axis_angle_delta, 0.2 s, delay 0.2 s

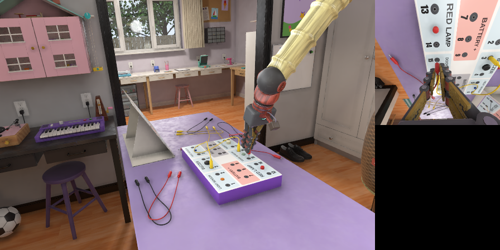R 666 -96 105, 9 -37 -93, 97 24 0, 10. Base. Camera 963 677 490, -8 -94 -34, -99 11 -6

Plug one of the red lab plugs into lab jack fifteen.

position: 0.1 -0.3 -1.0; rotation: 0.97 0.23 -0.03 1.8; gripper: 0.2
base: 0.0 0.0 0.0
